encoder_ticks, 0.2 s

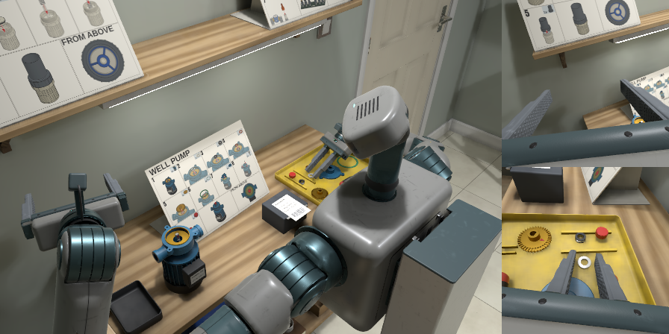R joints 31 58 -30 64 -64 82 -93, 589 -466 822, 16 77 -62, 98 -21 0, 35. L joints 14 75 61 129 -82 89 19, 411 478 1397, 92 -26 -28, -28 -96 -3, 128. Torso joints 722. Base. Camera -288 668 1939, 58 -54 -61, -68 -73 -1
2400,2704,1703,2775,1314,2977,989,35,2206,2900,2742,3514,1118,3060,2270,128,722,0,0,2048

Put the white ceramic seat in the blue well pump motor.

2402,2703,1702,2774,1314,2978,991,22,2206,2900,2742,3513,1118,3060,2270,128,722,0,0,2048
